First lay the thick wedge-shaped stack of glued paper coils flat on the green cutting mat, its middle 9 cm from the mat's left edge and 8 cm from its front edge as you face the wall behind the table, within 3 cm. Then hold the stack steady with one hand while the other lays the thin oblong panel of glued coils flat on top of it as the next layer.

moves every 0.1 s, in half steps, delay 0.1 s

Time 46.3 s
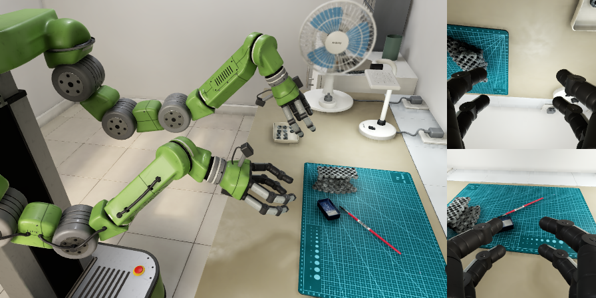C533 R528618391592538492491500400040t518472646i518528646m482528647r482472647e407637386 L554612462553584492515500599079t518547647i518453647m482453647r482548647e458604471

hold
hold
hold
hold
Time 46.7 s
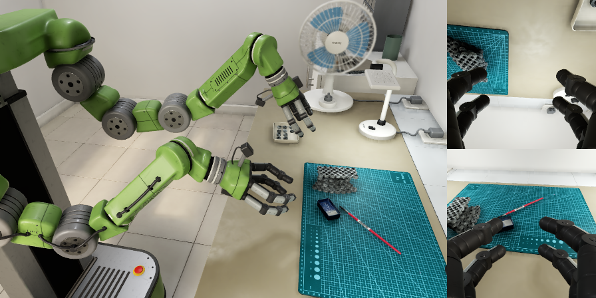C533 R528618391592538492491500400040t518472646i518528646m482528647r482472647e407637386 L554612462553584492515500599079t518547647i518453647m482453647r482548647e458604471

done
